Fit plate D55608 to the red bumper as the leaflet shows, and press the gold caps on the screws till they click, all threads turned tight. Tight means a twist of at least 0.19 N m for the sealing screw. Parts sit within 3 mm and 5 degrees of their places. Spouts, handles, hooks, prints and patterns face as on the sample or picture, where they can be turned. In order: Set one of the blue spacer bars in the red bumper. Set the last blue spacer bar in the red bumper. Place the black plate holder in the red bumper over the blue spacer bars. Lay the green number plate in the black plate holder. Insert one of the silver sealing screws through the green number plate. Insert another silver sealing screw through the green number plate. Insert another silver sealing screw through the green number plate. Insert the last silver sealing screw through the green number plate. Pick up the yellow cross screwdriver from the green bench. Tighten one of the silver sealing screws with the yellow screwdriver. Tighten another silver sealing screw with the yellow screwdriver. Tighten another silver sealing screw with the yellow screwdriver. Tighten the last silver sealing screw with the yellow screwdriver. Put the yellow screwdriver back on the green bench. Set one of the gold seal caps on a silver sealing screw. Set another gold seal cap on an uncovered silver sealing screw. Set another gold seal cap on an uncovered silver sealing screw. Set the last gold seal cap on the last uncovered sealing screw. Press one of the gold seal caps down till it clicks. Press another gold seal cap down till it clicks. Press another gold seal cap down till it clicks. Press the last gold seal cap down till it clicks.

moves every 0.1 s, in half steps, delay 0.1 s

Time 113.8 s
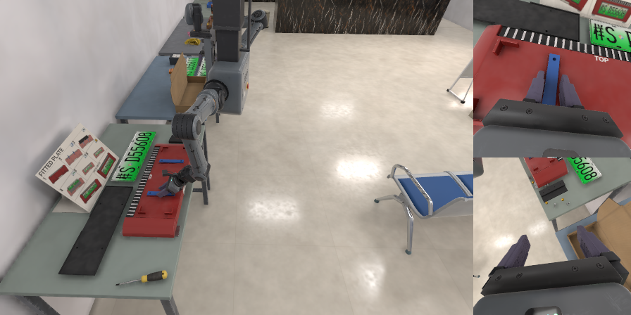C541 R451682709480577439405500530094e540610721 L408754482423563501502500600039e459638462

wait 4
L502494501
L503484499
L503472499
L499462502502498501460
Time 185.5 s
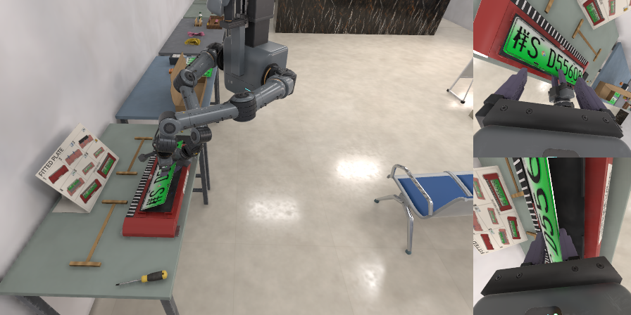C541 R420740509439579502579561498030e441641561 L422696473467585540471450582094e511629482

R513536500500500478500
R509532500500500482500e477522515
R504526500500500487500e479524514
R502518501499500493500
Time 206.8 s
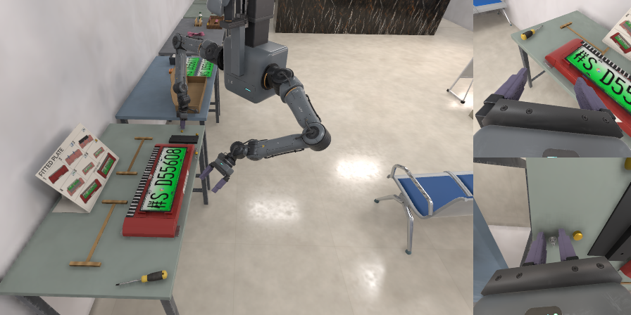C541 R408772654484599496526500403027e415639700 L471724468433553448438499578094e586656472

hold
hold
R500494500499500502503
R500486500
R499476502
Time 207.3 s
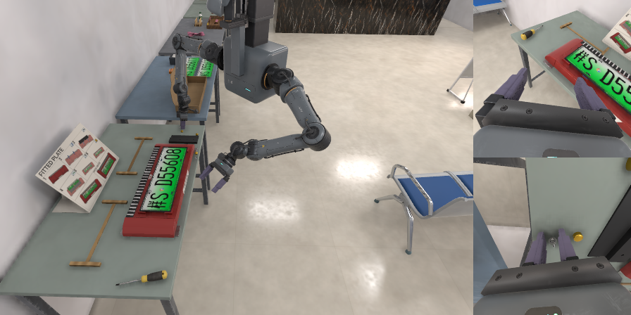C541 R408772653484599496526500403027e415639700 L471724468433553448438500578094e586656472

R498468499
R498464499
R500466500
R502474501
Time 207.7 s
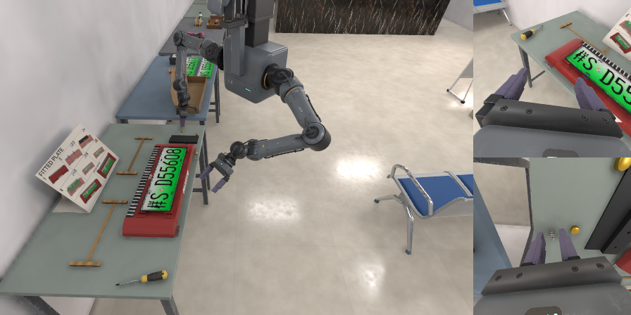C541 R408765653483598495526500403030e417634702 L471724468433553448438499578094e586656472

R500484500
R498492499
hold
hold
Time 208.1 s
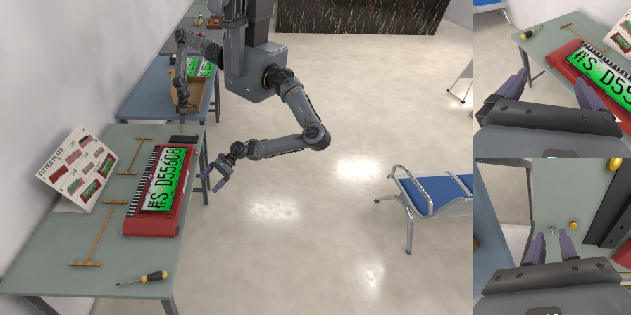C541 R408761654483598495526500403030e419631703 L471724468433553448438499578094e586656472

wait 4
R500504500500500500497
R500510500
R502520501502498501500
R502528501
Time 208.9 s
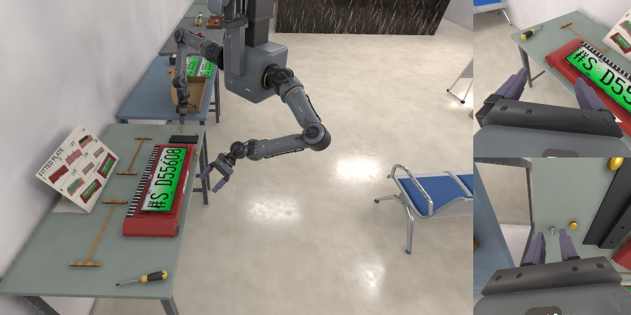C541 R408762654483598495526500403030e418631703 L471724468433553448438499578094e586656472

R502532501500498500500
R500532500
R500526500
R500520500
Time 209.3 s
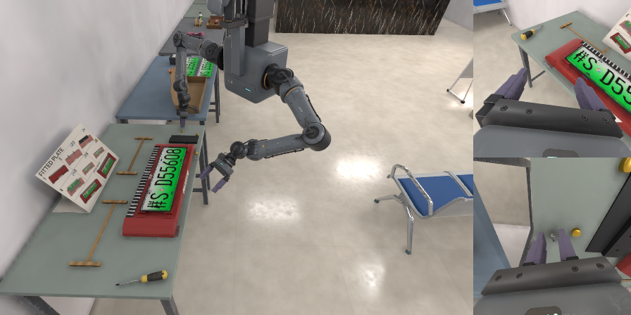C541 R408769654483598496527500404027e416636701 L471724468433553448438499578094e586656472

R502514501
R500508500
hold
hold
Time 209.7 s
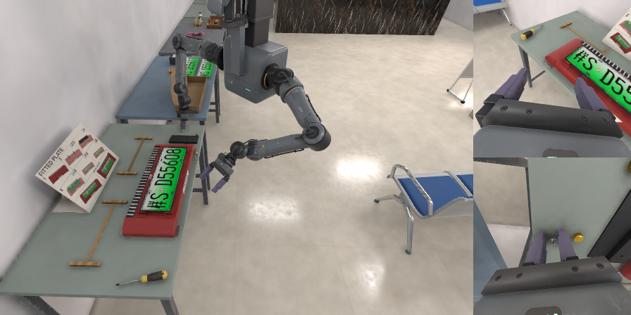C541 R408772654483598496527500404027e415639699 L471724468433553448438499578094e586656472

R500494500500500500503
R500486500
R500476500
R498468499
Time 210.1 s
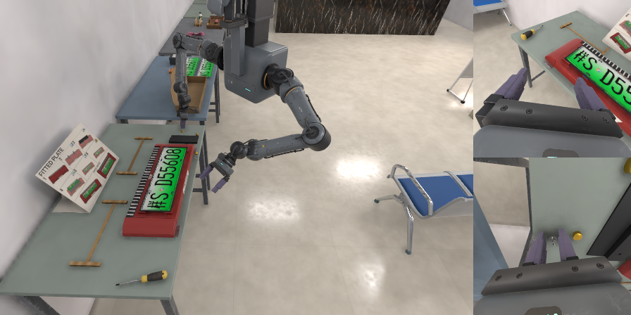C541 R408770654483599496527500404027e415638700 L471724468433553448438499578094e586656472

R500464500
R500466500
R500474500
R500484500
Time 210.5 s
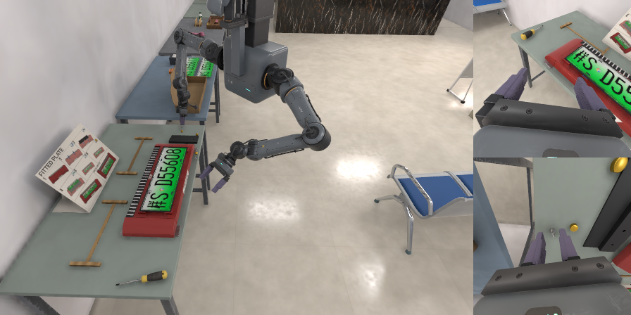C541 R408762654483598496527500404030e418632702 L471724468433553448438499578094e586656472

R500492500
hold
hold
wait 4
R500506500500500500497
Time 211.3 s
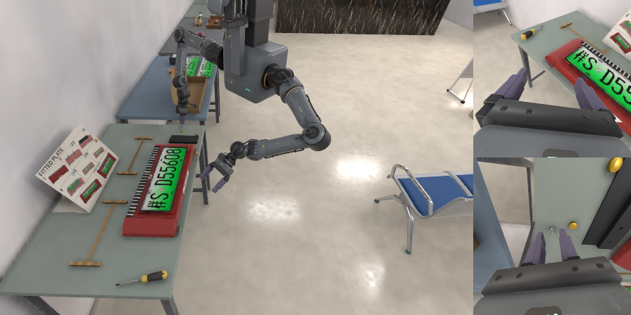C541 R408761654483598496527500404030e419630703 L471724468433553448438499578094e586656472

R500512500
R500520500
R500528500
R500532500
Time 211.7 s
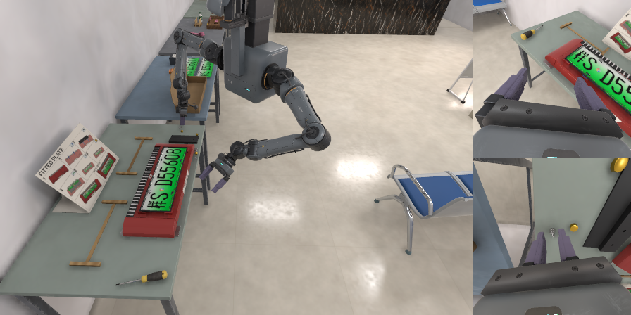C541 R408764654483599496527500404027e417632702 L471724468433553448438499578094e586656472

R502532501
R502526501500502500500
R500520500
R498514499
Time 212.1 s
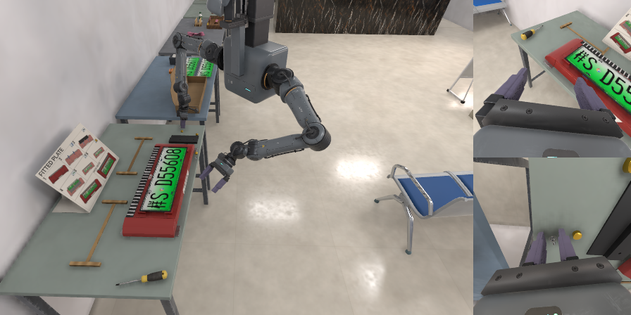C541 R408771654483599496526500404027e415638700 L472724468433553448438500578094e586656472

R500508500
hold
hold
R500502500500500500473
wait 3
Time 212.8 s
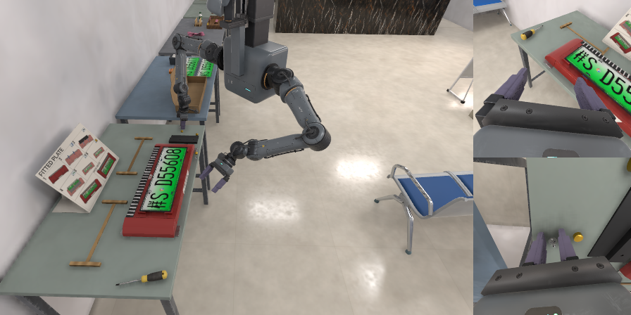C541 R408772654483599496526500404027e415639699 L471724468433553448438499578094e586656472

hold
hold
hold
hold
R501494503
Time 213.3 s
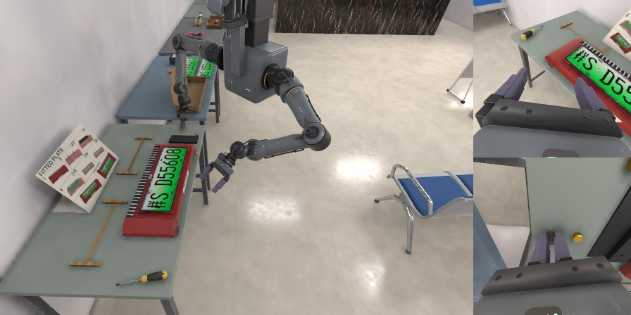C541 R408772653483599495526500404015e415639699 L471724468433553448438499578094e586656472

R500484500500498500500
R500468491500490500500
R499456479499480502500
R500448464496464503500
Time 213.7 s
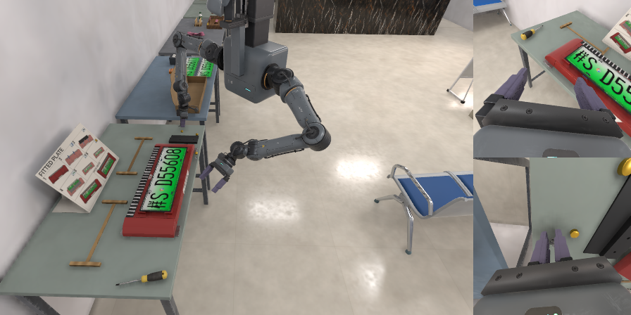C541 R408767652483598495532500405015e416636701 L471724468433553448438499578094e586656472

R503444450495450502500e517476515
R504444439495440502500
R504446430494432504500
R506452427493428505500
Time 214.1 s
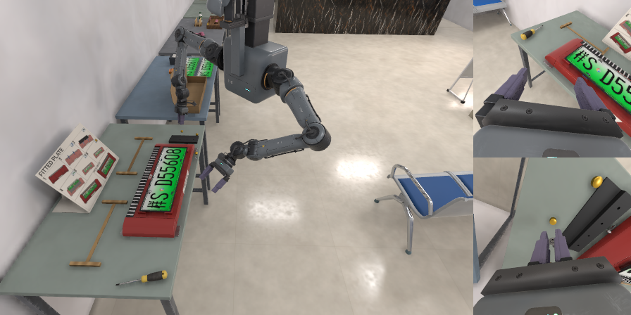C541 R409755641486598485566498425015e419631703 L472724468433553448438499578094e586657472

R505456424492428507500
R505464420493428510500
R504470417491428513500
R506476413488430514500
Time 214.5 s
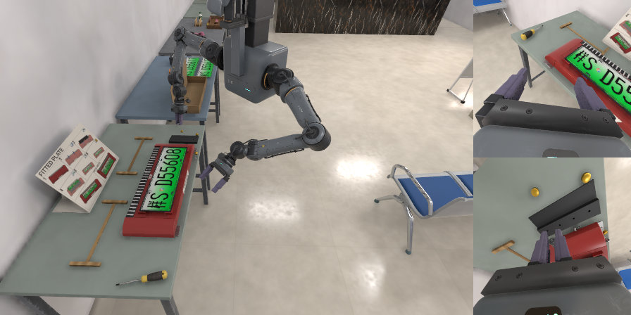C541 R410746624491596473596501471015e418631702 L471724468433553448438499578094e586657472

R506480411487430516500
R505484411488430519500
R505486411487432521500
R505488411486432524500
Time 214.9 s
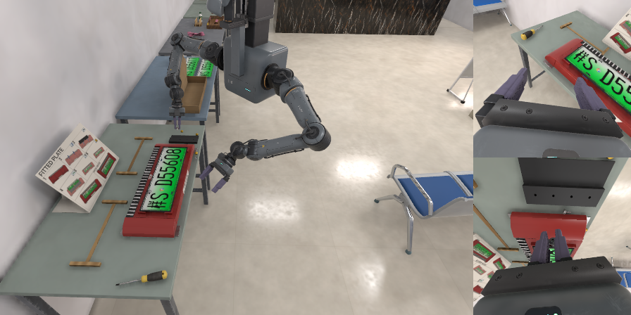C541 R411741604497592461596513524015e413638697 L471724468433553448438500578094e586657472

R505492411483434525500
R506494411482434527500
R505494411483434529500e473536455
R505496411482436531500e473534451
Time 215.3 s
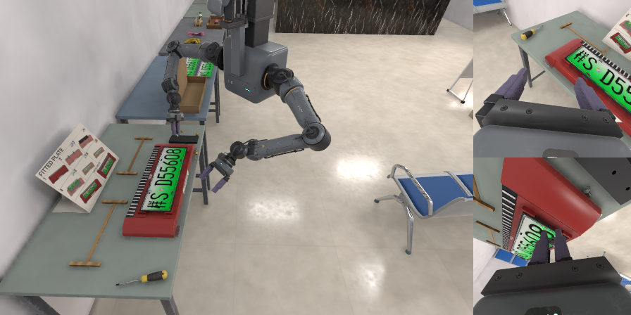C541 R413740584503586449568536564015e407647689 L471724468433553448438500578094e586657472

R506496409479438532500
R506498411480440535500
R506498411478442538500
R506498411476442539500
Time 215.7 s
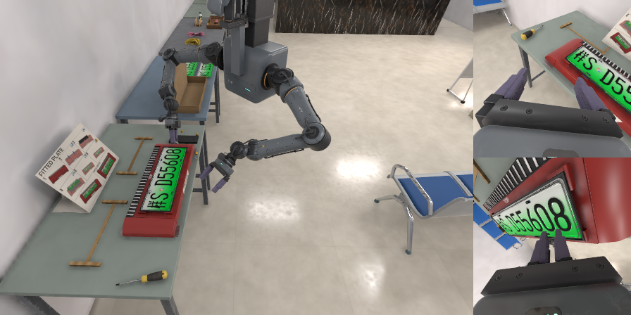C541 R414739564508579439521558579015e402655678 L472724468433553448438500578094e586656472

R505500411476442539500
R504500412477444542500
R506500411476446544500
R506502413473450545500
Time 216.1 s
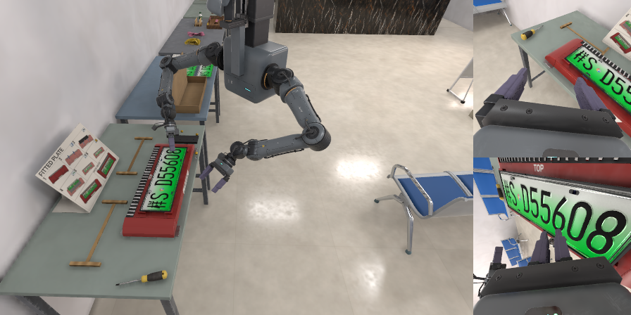C541 R415739544513570430468570564015e399663665 L471724468433553448438500578094e586656472

R504502412472450546500e492522436
R504502412471452548500e494518432
R505502411471454548500
R507506414472456551500
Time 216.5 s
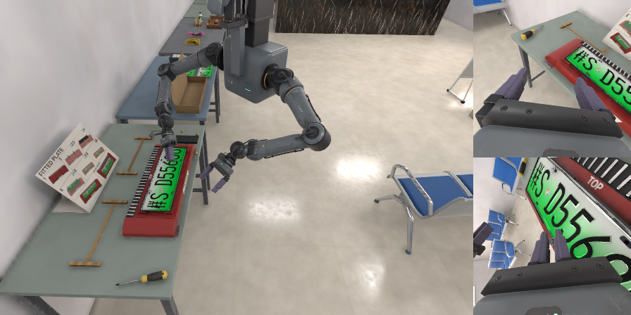C541 R416740525518560422426561530015e397668651 L471724468433553448438499578094e586657472

R506506413469456552500
R506508416469458552500
R506508420469462552500
R506510431472468546500
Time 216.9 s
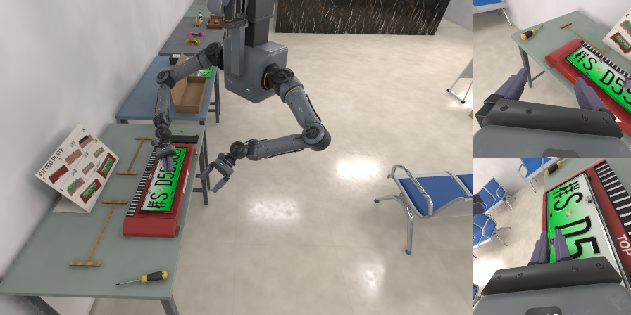C541 R418741506523549416405529490015e398673634 L471724468433553448438500578094e586656472

R507514445477474538500
R507512463483482525500
R505510478490490515500
R502506492496496509500
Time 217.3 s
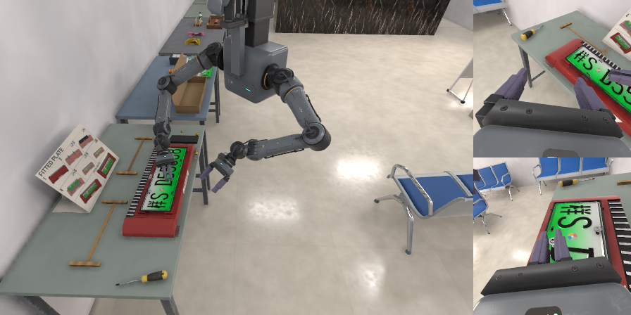C541 R419744495527542413404502471015e402676622 L472724468433553448438500578094e586656472

hold
hold
hold
hold
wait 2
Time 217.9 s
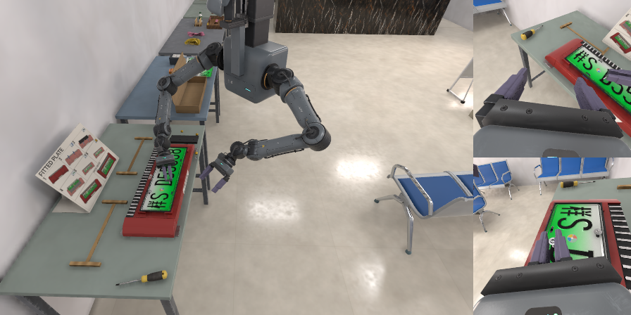C541 R419744494527542413405499470015e402676621 L471724468433553448438499578094e586656472

R504502493
R506502483499500502500
R513502471498500504500
R514502462496500504500
R517504457
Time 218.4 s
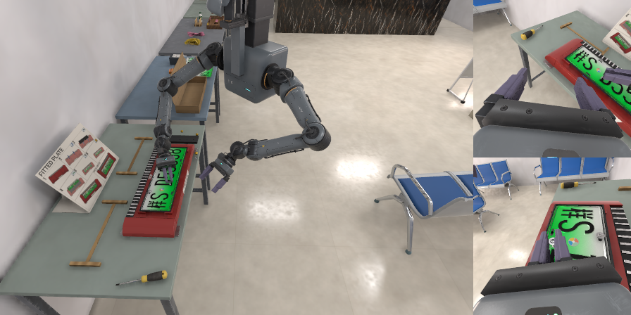C541 R421744491526541413405498470015e404677617 L471724468433553448438499578094e586656472

R516506459498502504500
R513506466498502504500
R509506478
R505506487
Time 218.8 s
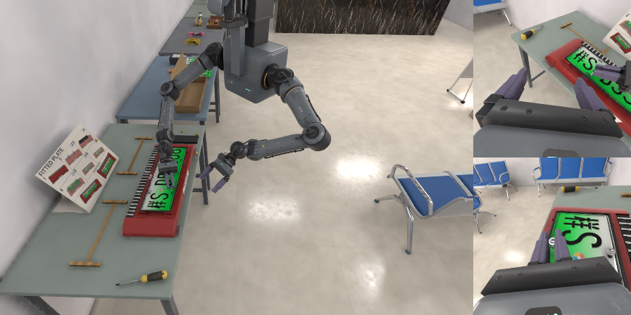C541 R424745482525540412405495471015e408679610 L472724468433553448438500578094e586656472

R501504494
R501502498
hold
R500500500
hold
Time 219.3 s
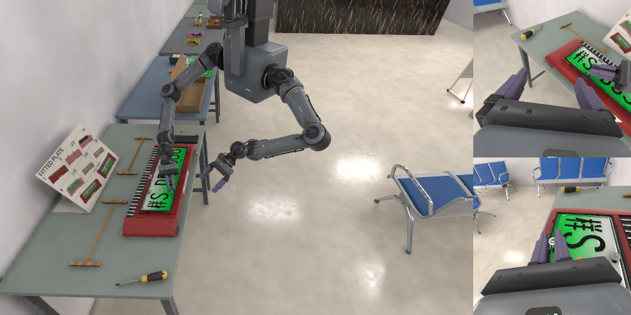C541 R425746480525540412405494471015e410680608 L471724468433553448438499578094e586656472

hold
R498502499
R498506499
R500508500
R502506501
R500500500
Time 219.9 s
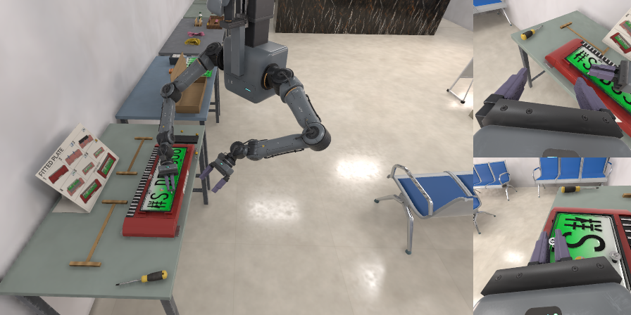C541 R425747480525540412405494471015e410680607 L471724468433553448438499578094e586656472

hold
hold
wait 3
R502500501
R502496501
